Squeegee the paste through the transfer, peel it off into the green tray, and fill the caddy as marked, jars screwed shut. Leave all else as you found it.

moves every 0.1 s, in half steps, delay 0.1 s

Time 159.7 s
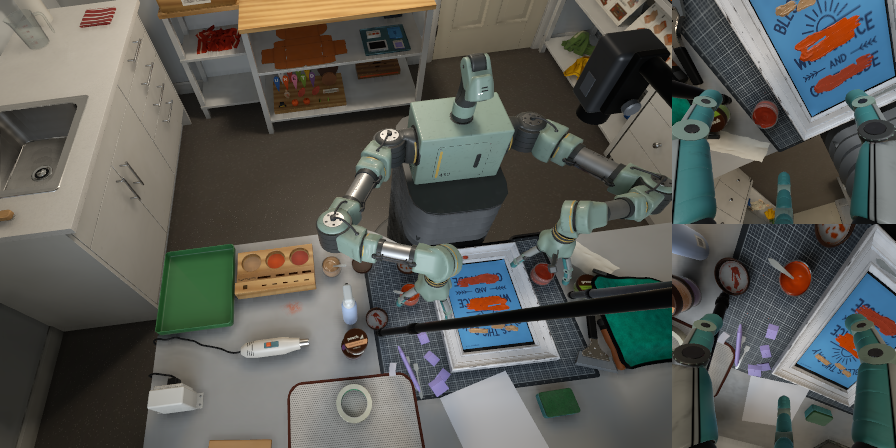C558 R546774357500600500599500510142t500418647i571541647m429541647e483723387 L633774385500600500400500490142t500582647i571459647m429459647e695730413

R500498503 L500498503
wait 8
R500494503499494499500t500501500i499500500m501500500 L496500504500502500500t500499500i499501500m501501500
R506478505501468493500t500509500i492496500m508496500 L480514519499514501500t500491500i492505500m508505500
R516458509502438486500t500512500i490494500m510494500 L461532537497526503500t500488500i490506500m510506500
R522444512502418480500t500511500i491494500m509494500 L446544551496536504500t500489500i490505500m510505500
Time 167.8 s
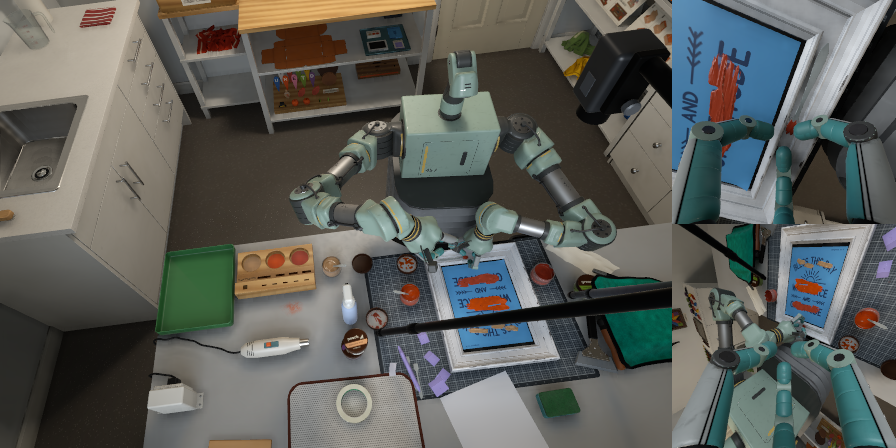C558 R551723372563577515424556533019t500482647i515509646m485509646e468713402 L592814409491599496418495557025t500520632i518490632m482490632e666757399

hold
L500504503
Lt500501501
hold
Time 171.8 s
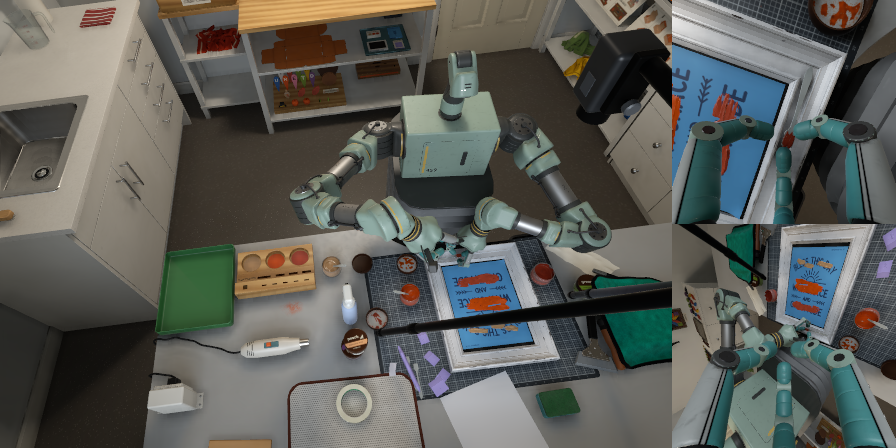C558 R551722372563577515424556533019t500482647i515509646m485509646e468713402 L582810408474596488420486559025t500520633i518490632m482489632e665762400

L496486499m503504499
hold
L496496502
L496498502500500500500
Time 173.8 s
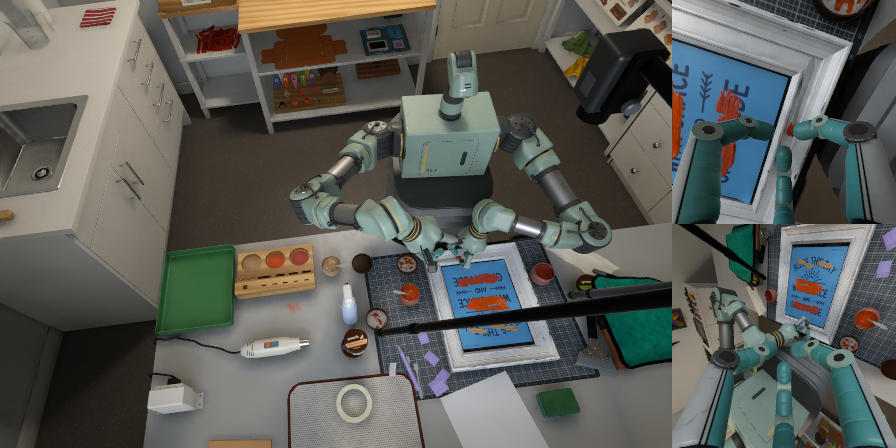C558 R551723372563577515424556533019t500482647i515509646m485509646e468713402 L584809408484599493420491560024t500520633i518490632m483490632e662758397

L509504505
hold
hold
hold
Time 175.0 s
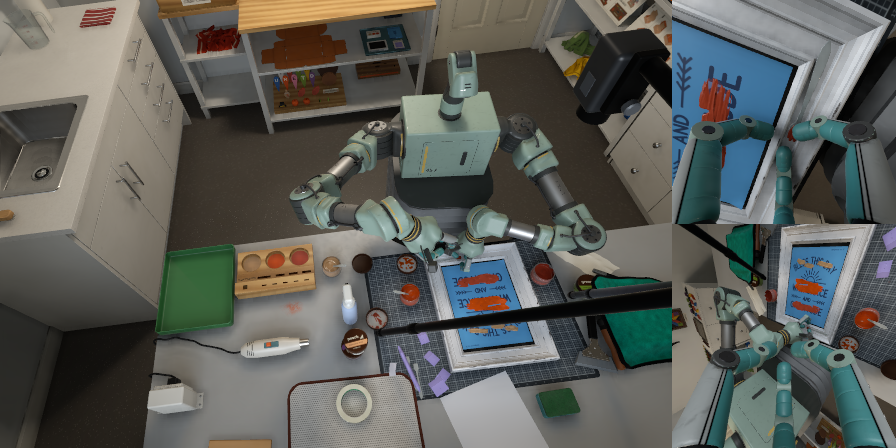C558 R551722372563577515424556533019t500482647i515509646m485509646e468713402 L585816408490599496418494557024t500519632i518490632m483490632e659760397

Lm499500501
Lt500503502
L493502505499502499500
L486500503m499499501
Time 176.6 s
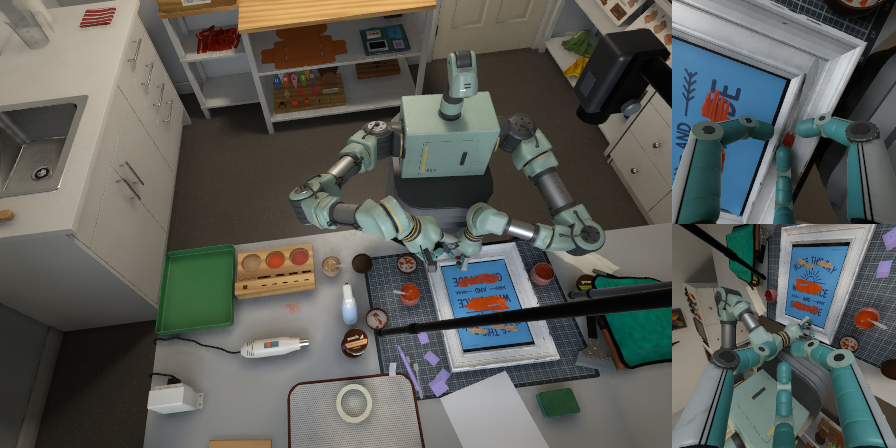C558 R551722372563577515424556533019t500482647i515509646m485509646e468713402 L582814408484598493418491557027t500524634i518490632m482489633e659760397

L503488503492500517500
L501490501494500513500
hold
L500496503
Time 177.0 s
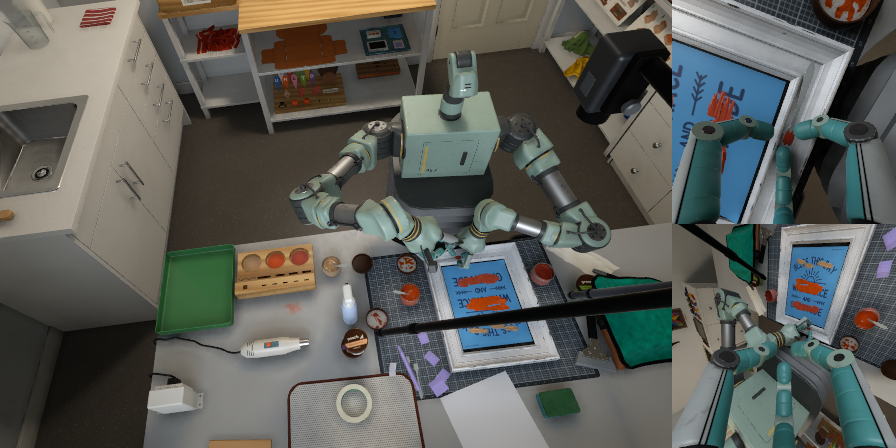C558 R551722372563577515424556533019t500482647i515509646m485509646e468713402 L582812408474596488420486558025t500521632i518490632m483489632e665762400

hold
hold
hold
L499494501
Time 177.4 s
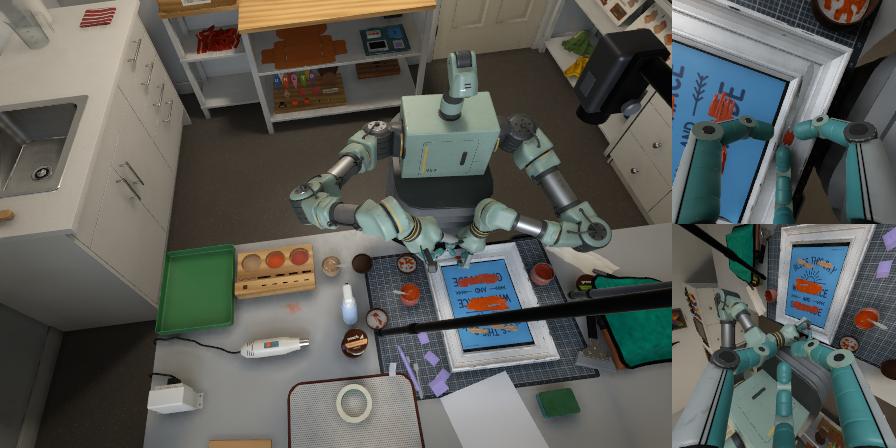C558 R551723372563577515424556533019t500482647i515509646m485509646e468713402 L582812408474596488420486558025t500521632i518490632m483489632e665763400

L497488500
L497486500
L497486500500502500500e499500499
hold
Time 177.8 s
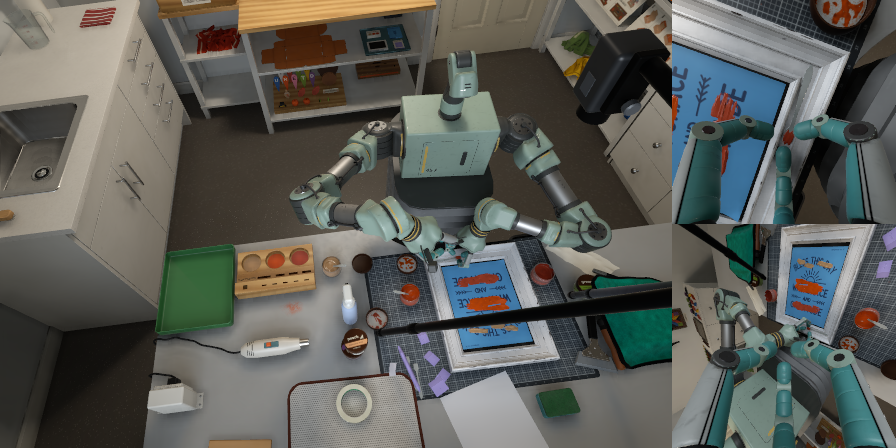C558 R551723372563577515424556533019t500482647i515509646m485509646e468713402 L582811408474596488420486558025t500521632i518490632m483489632e665762400

L499494501
hold
hold
L499490501
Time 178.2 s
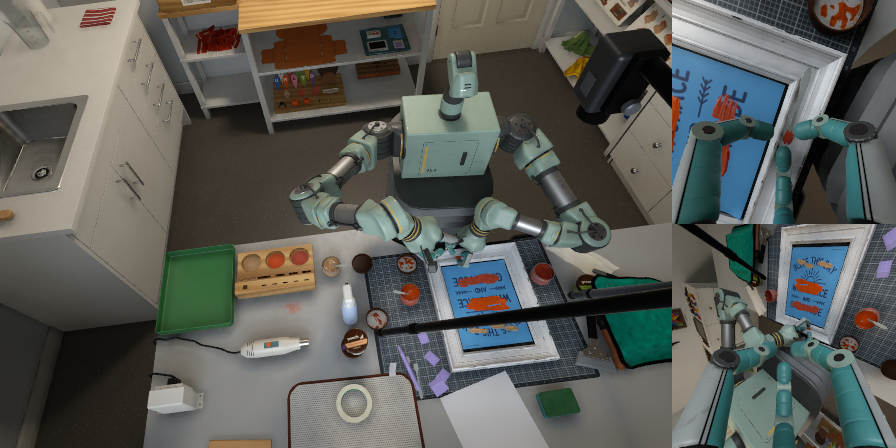C558 R551723372563577515424556533019t500482647i515509646m485509646e468713402 L582810408474596488420486559025t500521632i518490632m483489632e664762400

L497484500500502500500
L497484500500504500500
hold
hold
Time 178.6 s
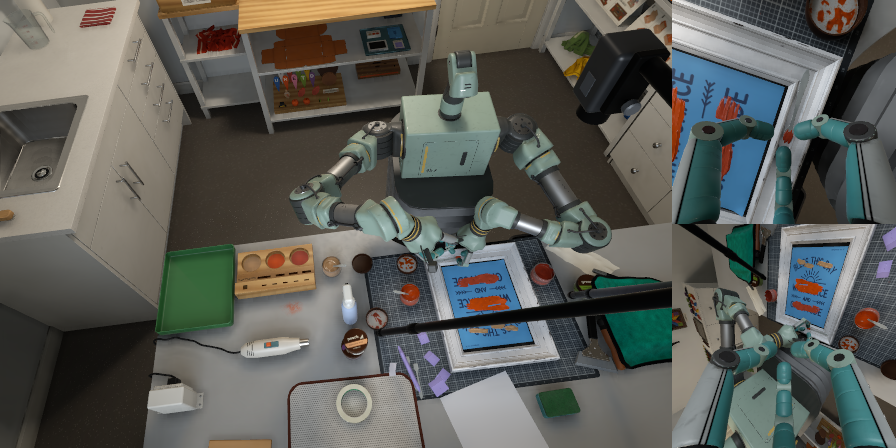C558 R551722372563577515424556533019t500482647i515509646m485509646e468713402 L581808408474596488421486560025t500521632i518490632m483489632e664761399

hold
L509504502504498490500
L516510504509496481500
L520514502512496475500
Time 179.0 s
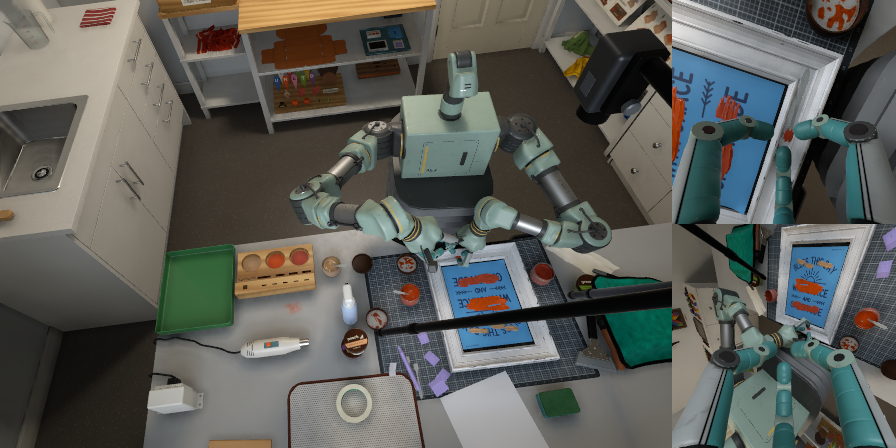C558 R551722372563577515424556533019t500482647i515509646m485509646e468713402 L582808408477597490421487560025t500521632i518490632m483489632e664760399

L519514503512496475500
L513510504508498483500
L507504504504500490500
hold
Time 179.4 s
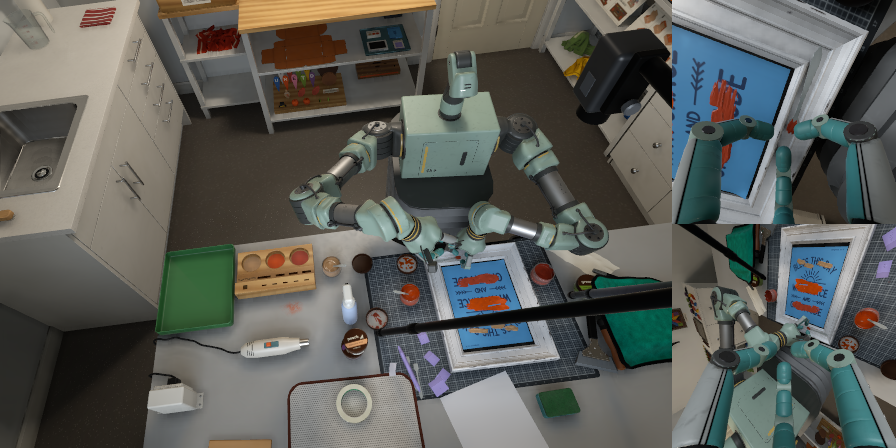C558 R551723372563577515424556533019t500482647i515509646m485509646e468713402 L585811408490599495418494557025t500521632i518490632m483489632e659757396

hold
L500510503
L499522501
L499528501
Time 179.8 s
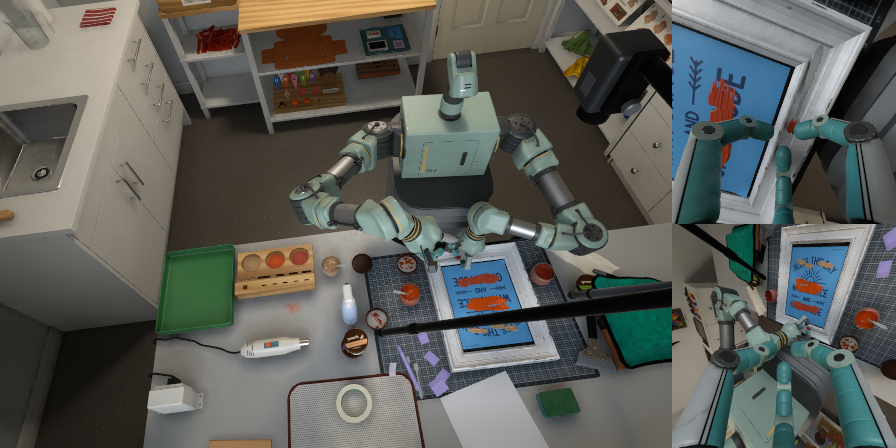C558 R551722372563577515424556533019t500482647i515509646m485509646e468713402 L585812408491599496418495558025t500521632i518490632m483489632e659757396

L499522501
hold
hold
Lt500501501
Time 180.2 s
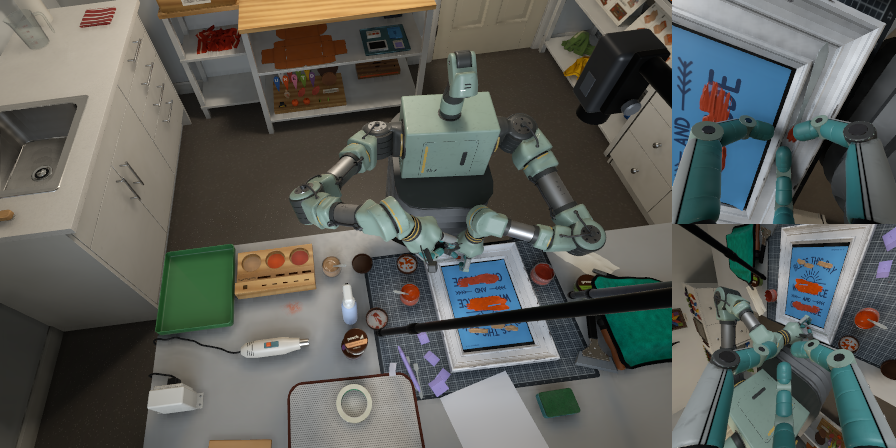C558 R551722372563577515424556533019t500482647i515509646m485509646e468713402 L585815408490599496418494558024t500520632i518490632m482490632e659760396

hold
hold
L494502503t500502502
L487502502
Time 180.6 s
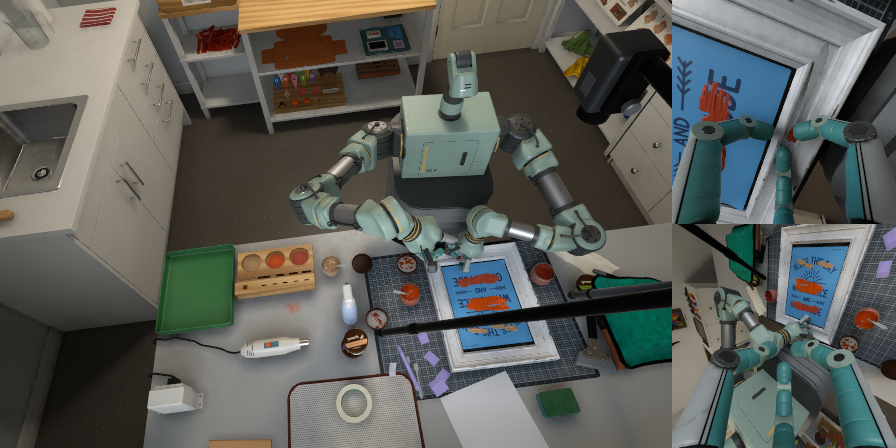C558 R551723372563577515424556533019t500482647i515509646m485509646e468713402 L585815408490599496418494557024t500520632i518490632m482490632e659760397

L483500504m499500501
L485500502
L490500505t500503502
hold
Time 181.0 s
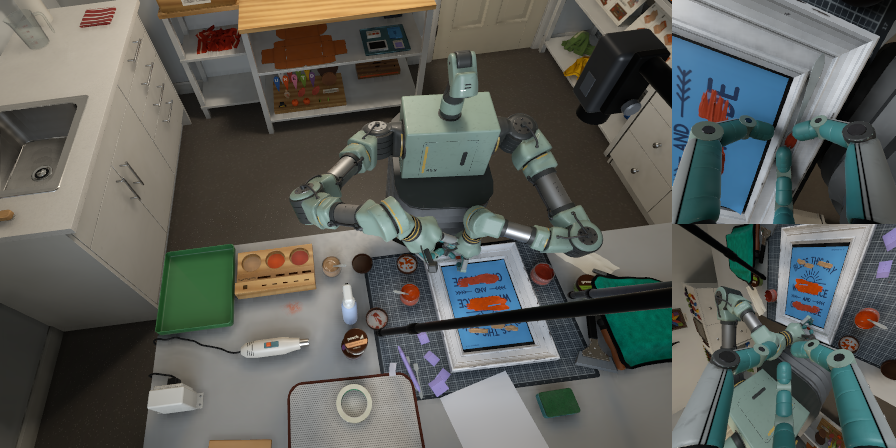C558 R551723372563577515424556533019t500482647i515509646m485509646e468713402 L582815408490599496418494557024t500519632i518490632m482489632e656760396

L497498506t500503502m500501501
L499496504t500504501
L499494504499500501500t500504501
L499492504496500504500
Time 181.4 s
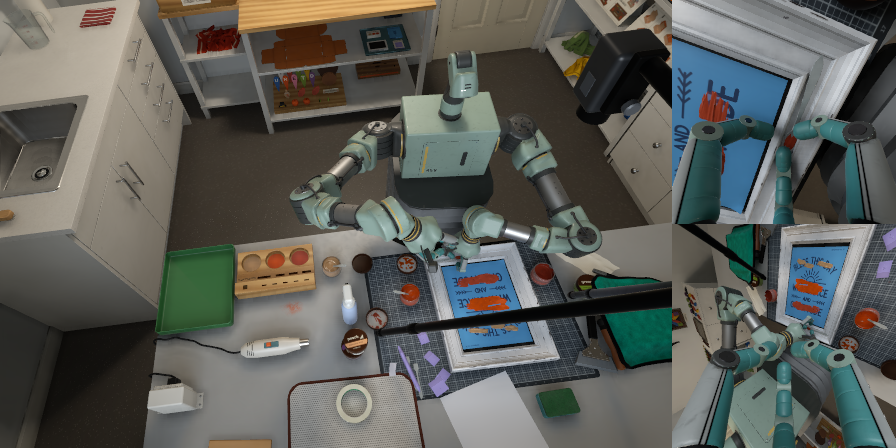C558 R551723372563577515424556533019t500482647i515509646m485509646e468713402 L582815408490599496418494557026t500521633i518490632m482489633e656760395

L499490504493500510500m501501499
L500490503492500515500t500499500m501502499
L503488503491500519500t500498499m502502498
L503488503491500519500t500498499
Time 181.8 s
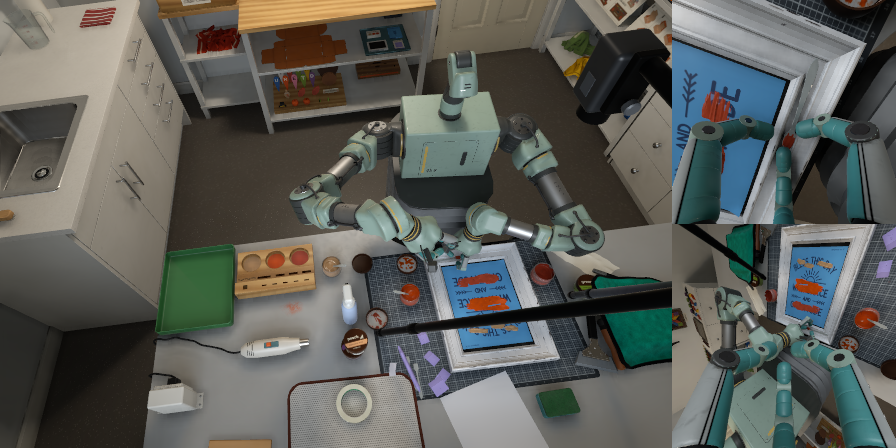C558 R551722372563577515424556533019t500482647i515509646m485509646e468713402 L582814408484598492419491558027t500522634i518490632m481489634e658760396

L500488503492500517500m502503498
L500490503494500513500
Lm502503498
Lm503502498
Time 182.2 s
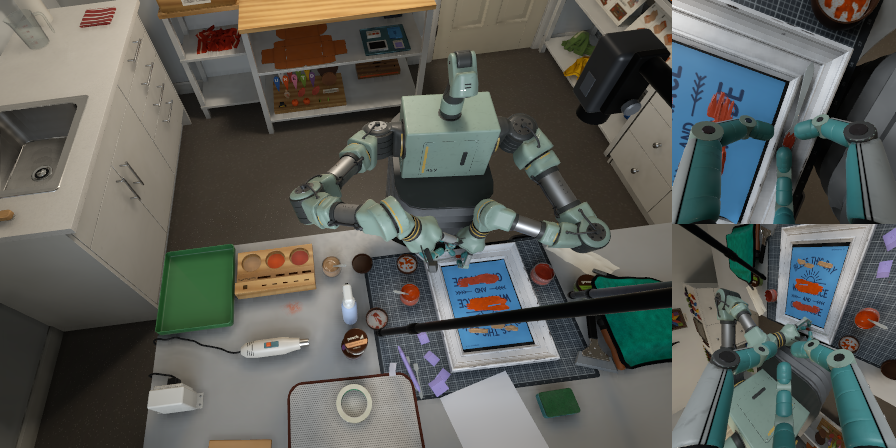C558 R551722372563577515424556533019t500482647i515509646m485509646e468713402 L582812408474596488420486558026t500521633i518490632m481489633e664762400

Lm503502498
hold
hold
L499494501m503503499
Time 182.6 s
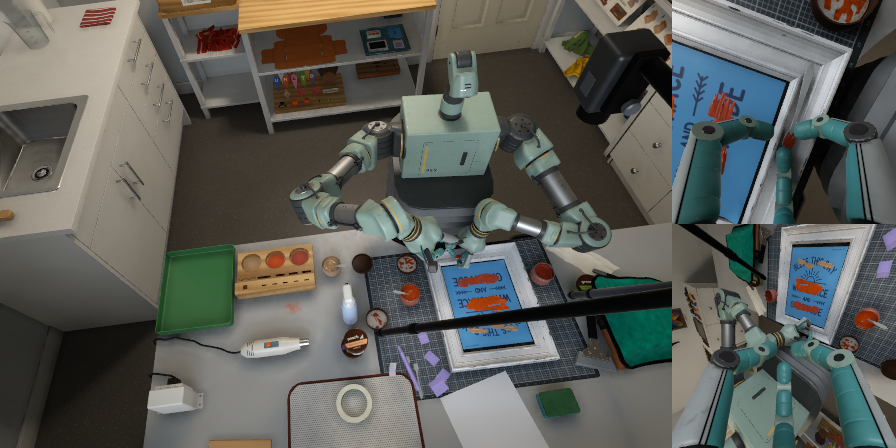C558 R551723372563577515424556533019t500482647i515509646m485509646e468713402 L582812408474596488420486558026t500521633i518490632m481489632e665763400

L497488500
L496486502500502500500
L496486502
L496490502
